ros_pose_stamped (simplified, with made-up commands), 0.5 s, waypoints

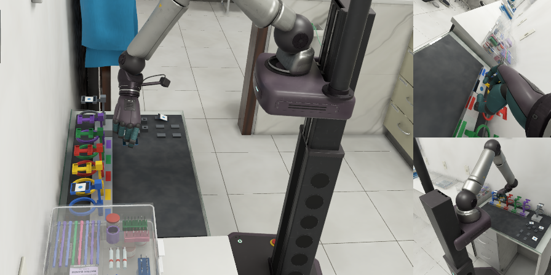R 521 166 957, 11 4 -99, -14 99 2, 17, tips 17 24 107, 17 69 108, 7 45 64, -10 42 58, -21 41 52. Base. Camera 403 1453 1812, -7 -84 -54, -100 2 9
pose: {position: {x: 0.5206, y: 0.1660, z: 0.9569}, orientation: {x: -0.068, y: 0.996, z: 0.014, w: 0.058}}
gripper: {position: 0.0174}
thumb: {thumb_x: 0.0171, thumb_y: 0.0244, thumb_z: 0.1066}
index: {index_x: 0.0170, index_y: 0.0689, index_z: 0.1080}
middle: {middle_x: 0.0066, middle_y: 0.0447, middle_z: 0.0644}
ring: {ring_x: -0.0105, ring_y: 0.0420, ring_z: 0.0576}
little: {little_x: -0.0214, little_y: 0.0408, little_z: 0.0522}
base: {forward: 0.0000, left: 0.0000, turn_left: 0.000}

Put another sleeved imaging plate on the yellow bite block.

pose: {position: {x: 0.6220, y: 0.2478, z: 0.9611}, orientation: {x: -0.072, y: 0.996, z: 0.023, w: 0.038}}
gripper: {position: 0.0019}
thumb: {thumb_x: 0.0172, thumb_y: 0.0278, thumb_z: 0.1057}
index: {index_x: 0.0180, index_y: 0.0639, index_z: 0.1059}
middle: {middle_x: 0.0066, middle_y: 0.0447, middle_z: 0.0636}
ring: {ring_x: -0.0107, ring_y: 0.0421, ring_z: 0.0575}
little: {little_x: -0.0217, little_y: 0.0415, little_z: 0.0518}
base: {forward: 0.0002, left: 0.0000, turn_left: 0.000}
